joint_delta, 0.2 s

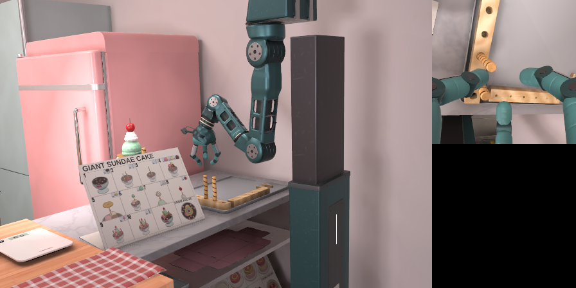R joints 8 0 134 26 -110 108, 401 -37 202, 23 -30 -93, -33 -92 22, 40, tips 0 -28 152, 25 14 153, -24 14 152. Torso joints 831. Base. Camera -756 1314 563, 62 -76 -16, -78 -63 -4

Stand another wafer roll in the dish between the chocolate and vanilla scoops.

R565488473558534636501t500501500i500500500m500500501 B500500500
